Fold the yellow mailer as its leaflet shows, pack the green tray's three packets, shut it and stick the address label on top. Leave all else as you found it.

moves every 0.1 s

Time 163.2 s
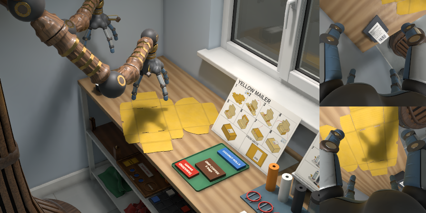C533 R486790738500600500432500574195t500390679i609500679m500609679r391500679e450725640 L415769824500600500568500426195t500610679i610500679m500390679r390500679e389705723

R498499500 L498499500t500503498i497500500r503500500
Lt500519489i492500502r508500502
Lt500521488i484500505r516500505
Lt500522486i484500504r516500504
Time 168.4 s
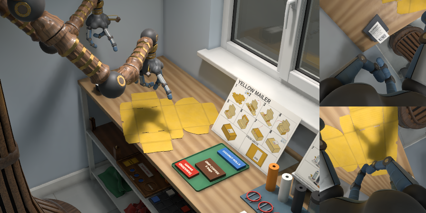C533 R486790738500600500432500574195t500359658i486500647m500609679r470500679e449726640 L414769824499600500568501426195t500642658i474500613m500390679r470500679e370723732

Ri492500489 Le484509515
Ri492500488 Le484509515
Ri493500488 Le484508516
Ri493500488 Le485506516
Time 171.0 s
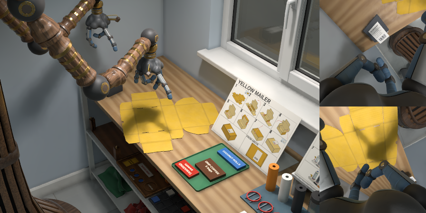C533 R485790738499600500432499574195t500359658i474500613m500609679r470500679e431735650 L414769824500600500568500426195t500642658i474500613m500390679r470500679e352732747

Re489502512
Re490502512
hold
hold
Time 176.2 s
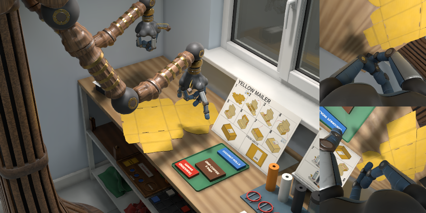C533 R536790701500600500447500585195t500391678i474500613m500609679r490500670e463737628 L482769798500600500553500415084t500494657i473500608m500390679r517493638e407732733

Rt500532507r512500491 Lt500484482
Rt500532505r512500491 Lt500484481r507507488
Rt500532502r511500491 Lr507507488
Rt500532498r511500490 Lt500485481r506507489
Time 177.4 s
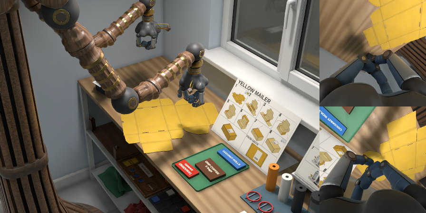C533 R537790700500600500447500585095t500494661i474500612m500609679r516500644e463737628 L482769798500600500553500415076t500485652i473501611m500390679r517486630e407732733

R499499499t500517486r508500488 Lt500486479r505507489
Rt500515488r508499488 Lt500486478
R498500498500501500500t500515487r507498488 L498500498500501500500t500486478
R494503494500505500500t500516485r507497488 L496506494500507500500t500486478r505507492
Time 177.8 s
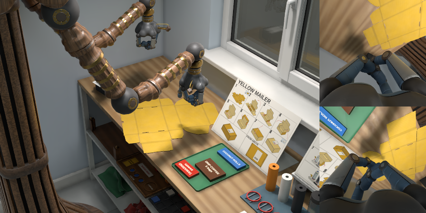C533 R536790700500600500448500586088t500502658i474501609m500609679r517504640e462737628 L482769798500600500551500414073t500483650i473501611m500390679r516485627e407732733

R488507490499511500500t500516484r507497488 L494513488499514500500
R480512485498518500500t500516483r507496488 L491520483498522501500t500487478r505507493
R474515481498523501500t500516482 L488526480498530501500t500487478
R470519480498527501500t500515482r507493488 L484530481498534501500t500486477
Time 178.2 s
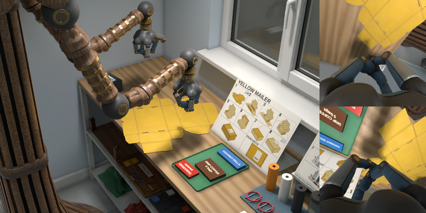C533 R527796693499600498476501597083t500506657i473500608m500609679r517508638e453741625 L478780790498600498516498401072t500482649i473501611m500390679r516484626e400736731

R468520482497530501500t500515482r507493488 L484531483497535501500
R466521485497531501500 L484532488497535501500
R466521488497531501500t500515482r506493489 L485533493497536501500
R467521491497531501500t500516480r506493489 L487532498497536501500t500487477
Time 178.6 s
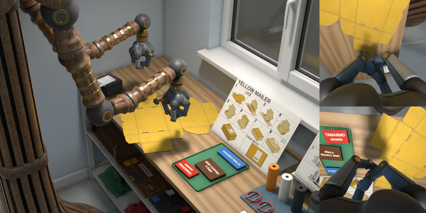C533 R513806686496600496523505597081t500509656i473500608m500609679r517509636e438746622 L471794785494600496461494408072t500482649i473500610m500390679r516484626e391740730

R468521495497531501500t500516480r506493489 L488532502498535501500
R469521498497531501500t500516479r506493489 L491531505498536501500t500486477
R471520501497531501500t500515479r506493489 L494531508498536501500
R474520503497531501500t500515479r506493489 L497531512498536501500
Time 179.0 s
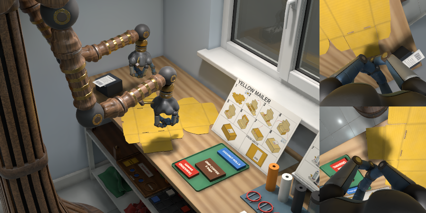C533 R500815686492599494565510575078t500512654i473499609m500609679r517512633e429748620 L468809788490599497419490442072t500482650i473500610m500390679r515484626e388741732

R476520506497530501500r506493489 L501532514498536501500t500487476
R479519507498528501500t500514479r506493489 L505530515498534501500t500487477
R483517508499526501500t500515478 L508528515498531501500t500487477
R488514506499520501500r505493489 L508521513499525500500t500486476
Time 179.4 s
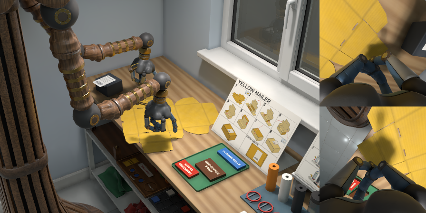C533 R491824689488599495590513542075t500514652i473499610m500609679r517514631e425748619 L470823795486599498402486488072t500482649i473501610m500390679r516484626e393737738

R493509504499514501500t500514478 L507514509500518500500t500486477
R496504502500507500500t500514478r505493489 L503507504500510499500
Lt500487476
Rt500513479r505493491 Lt500487476
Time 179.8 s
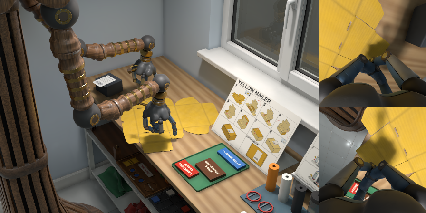C533 R490825690487599495593514533073t500517650i473499610m500609679r516515627e425748620 L472825797486599500401486501072t500482649i473500610m500390679r516484626e396736740

Rt500514478
Rt500514478r505493493 L500499499
Rt500514478
Rt500513477r505493494 L501499499
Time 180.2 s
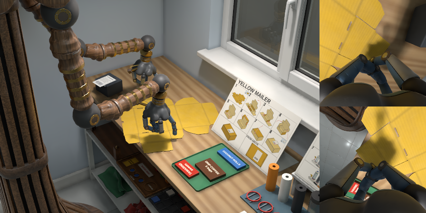C533 R490825690487599495593514533072t500518650i473499610m500609679r515516626e425748620 L472825797487599500401487501072t500482649i473501610m500390679r516485625e395736740

L501499499
Lt500487477
Rt500513477
Lt500487477
hold
R500503499t500513477 L499503499
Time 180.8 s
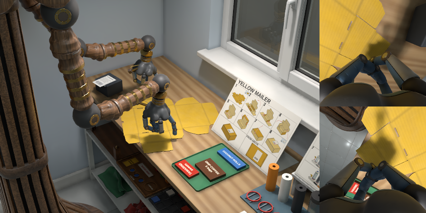C533 R490825690487599495593514533072t500518649i473499609m500609679r515516626e425748620 L472825797487599500401487501072t500481649i473501610m500390679r516485625e396736740

R500509499 L500509499
R500513500t500513478 L500513499t500487477
R499515500t500513477 L499514499
R499515499 L499514499t500487477
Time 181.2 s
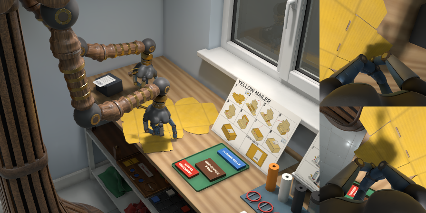C533 R490831690487599495593514533071t500518649i473499610m500609679r515516626e426748620 L472831797486599500401486501072t500481649i473501610m500390679r516485625e397735741

R500514499 L499514499
R500510499 L499510499
Rt500513477
R498503499 L499502499t500487477
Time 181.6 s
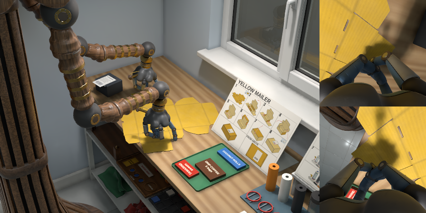C533 R490835690489599496593512534072t500518649i473499610m500610679r515516625e426748620 L472835797488599500401488501072t500482649i473501609m500389678r516485625e398734742

hold
Lt500487476
R498502499t500513477 L496501498t500487477
R495502500 L491501495
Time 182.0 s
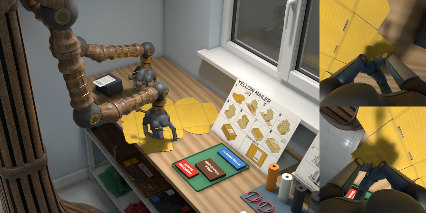C533 R490835690489599496594512534072t500518649i473499609m500610679r515516625e425748620 L472835797488599500401488501073t500481649i473501610m500389678r516485625e397735742

R493501499t500513477 L484501489500498502500
R491501498 L478501482500496502500t500487477
R492501494499498502500t500513477 L473501477500494502500
R493501489499495502500 L471501474500493502500t500487477
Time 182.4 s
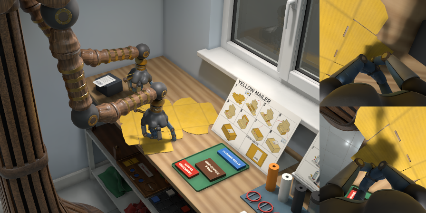C533 R488835690489599496593512534076t500518649i473499610m498614677r515515625e423748619 L466835792488599500401488496075t500481649i473501610m498387677r516485625e387740735

R496501484500493502500 L470501472499493502500
R498501481500492502500 L471501471499493502500t500487476
R499501478499490502500t500513477 L472501471499493502500
R500501476499489502500 L472501471499493502500t500487477
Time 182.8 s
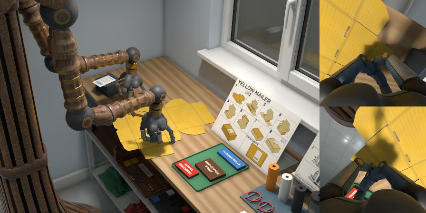C533 R487835682489599495589512545076t500519649i473499610m498614677r515515625e418749616 L452835779488599498402488482074t500481649i473501609m496388678r516485625e373746726

R499501475499488502500t500513477 L472501471499493502500
R499501475499488502500 L473501471499493502500t500487476
R499501477498490502500 L473501471499493502500
R499501481498491501500 L473501471499493501500
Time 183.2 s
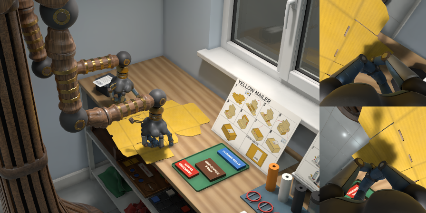C533 R488835672490599493580512559076t500519649i473499609m500614677r515515625e413749614 L441835767488599497405488471075t500481649i473501610m498387677r516485625e360748718

R499501484499492501500t500513477 L475501472499494501500t500487476
R499501487499494501500 L478501474499494502500t500487477
R499501491498496501500t500513477 L484501481499496502500
L491501491t500487477
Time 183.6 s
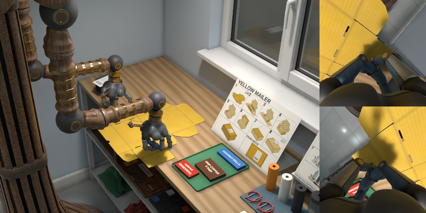C533 R488835666491599492574512566076t500519649i473499610m500614677r515515625e410749613 L432835757489599496408488463075t500481649i473501610m498386677r516485625e349749713

hold
Lt500487476
Rt500513477
R499495499 L499497499t500487477
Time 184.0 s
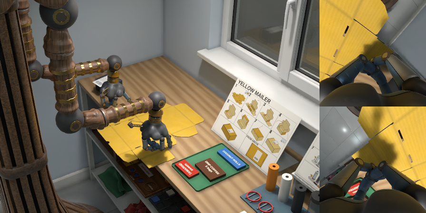C533 R488835666492599491574512566075t500519649i473499610m500614677r515515625e410749613 L432835757489599496408488463075t500481649i473501609m498387677r516485625e348749712

R500485500t500513477 L500489500
R492483506501498499500 L504480503496498500500t500487476
R475491514504496494500t500513476 L509474507491494499500
R459502519506495490500e454495488 L513476511486490497500
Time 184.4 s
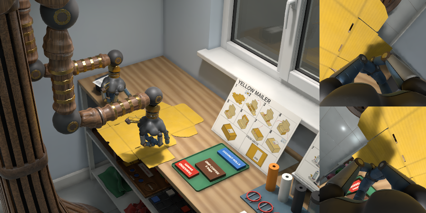C533 R484830669495600494572508568072t500519649i473499609m500610679r515515625e405749611 L434828758489599489409486460072t500481649i473501609m500390679r516485625e351749714

R452508523507495488500t500513477e448492485 L516481514481487496500t500487476
R452510524508495488500 L517485515479486495500t500487477
R456511522508495489500t500513476 L517487516480486495500
R460511520507495489500e472490477 L516488515481487495500t500487476
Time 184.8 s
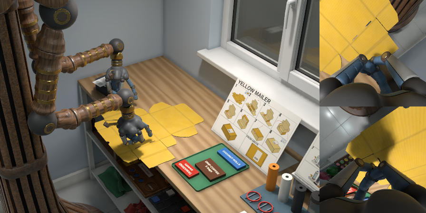C533 R466834679510599503568491573072t500519649i473499610m500610679r515515625e384745604 L441821762500593463417480449072t500481649i473501610m500390679r516485624e363748723

R463513520507495490500e481492476 L516487513482488496500
R467515517506496491500t500513477e486494482 L514488512484488496500
R480518509504498495500 L511491510488490497500t500487476
R493520503503499497500 L509494507490493498500t500487477
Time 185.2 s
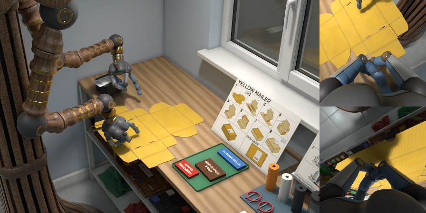C533 R452841687524596513560475576072t500519649i473499609m500610679r516515625e378742596 L449816768515579441426469440072t500481649i473501609m500390679r516485624e371746731

R498516500504499494500t500513476 L513501504490494498500
R499511498506500490500 L518507503489494499500t500487476
R500510498508500486500e490493485 L521509503487494499500
R501511498510500484500t500513476e495495483 L523509503485493499500
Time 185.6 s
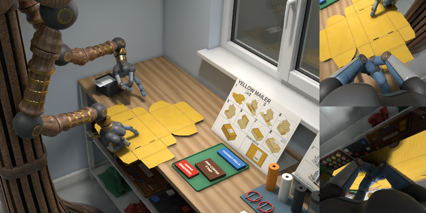C533 R452847688536591521556461573072t500519649i473499609m500610679r516515625e375740593 L456818770523567429431460440072t500481649i473501609m500390679r516485624e380741740

R501510499510500485500t500513477e497496485 L523510503486493499500t500487476
R501508499508500487500e499498491 L520509503488494499500t500487477
R501506500506500489500t500513476e500499496 L516507502491495500500
R500504500504500494500 L508503501495497500500t500487476
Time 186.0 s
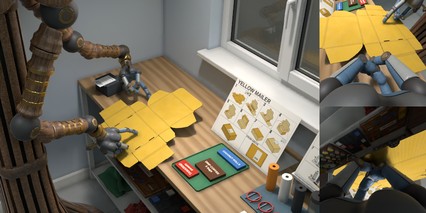C533 R453850688551580530547444568071t500519649i473499610m500610679r516515625e375739588 L465821771530552420435449443072t500481649i473501610m500390679r516485624e392732756

hold
Rt500513476
Rt500513477 Lt500487476
Lt500487477
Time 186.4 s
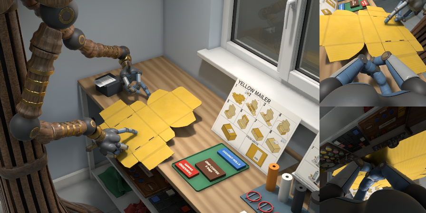C533 R453851688554578532545441567071t500519648i473499609m500610679r516515625e375739588 L466821772531550419436448444072t500481649i473501609m500390679r516485624e393731757

Rt500513476
L503500495t500487476
R501500499 L507500488
R501501498500499500500t500513476 L509500481
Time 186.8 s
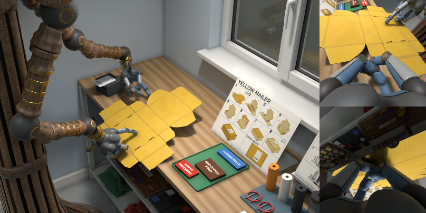C533 R453851688554578532545441567071t500519649i473499609m500610679r516515625e375739588 L467821770531550419436448444071t500481649i473501609m500390679r516485624e393731755

Rt500513477 L511500476500499500500t500487476
R501501498 L512500474t500487477
R501501498500500501500t500513476 L513500475
L512501477t500487476
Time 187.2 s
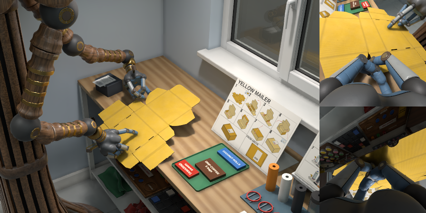C533 R454851688553578532545442567071t500519649i473499609m500610679r516515625e375739588 L474822759531550419436448443071t500481649i473501610m500390679r516485624e393735748

R501501499 L511501479
R500500499499500501500t500513476 L507501485
R500498499498500503500t500513477 L502501493500500499500t500487476r505506497
R499497499496500506500 L499500498500500498500t500487477
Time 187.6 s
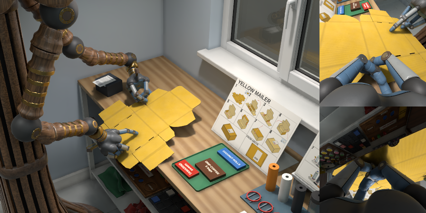C533 R454851688551580531546444568072t500519648i473499609m500610679r516515624e376740587 L477823753531550419436448443072t500481649i473501609m500390679r516485624e393736744

R498495499494500509500t500513476 L498501499
R499493499493500511500 L499501500501500499500t500487476r505506495
R499492499492500514500 L499501500501500498500
R498491499491500515500t500513476 L498502499501501498500
